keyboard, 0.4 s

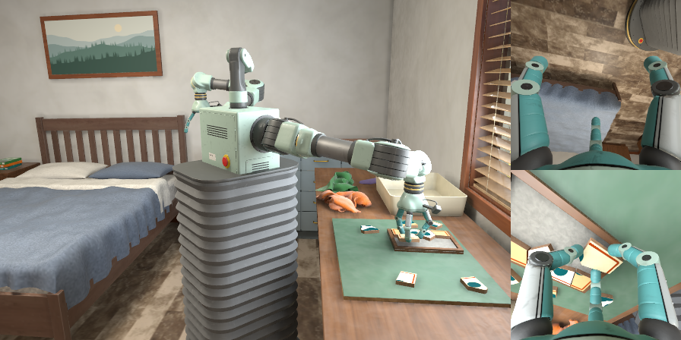R 498 527 1212, 0 100 0, -100 0 5, 42, tips 0 -30 146, 26 14 146, -25 14 147. L -274 261 1975, 0 100 0, 56 0 -83, 142, tips 0 82 147, 71 -41 147, -71 -41 147. Base. Camera 584, -1 23 97, 100 3 0

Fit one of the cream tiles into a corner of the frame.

R> f12 s1 x15
